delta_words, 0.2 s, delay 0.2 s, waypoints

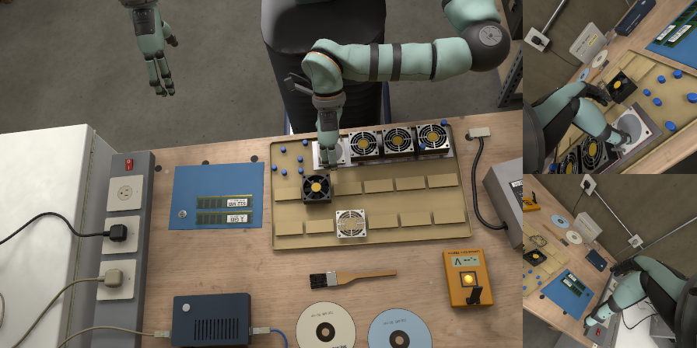R -291 655 497, 0 100 0, -3 0 -100, 81, tips 13 -10 103, 18 89 104, 3 90 105. L -47 958 458, -2 100 -1, -3 1 100, 64, tips 12 -1 104, 18 -78 105, 3 -78 105. Camera 1900, -18 90 39, 98 20 0

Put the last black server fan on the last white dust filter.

R left 1 L left 28 up 6 near 69 tipaway 0 open 1t500500500i500501500m500500500
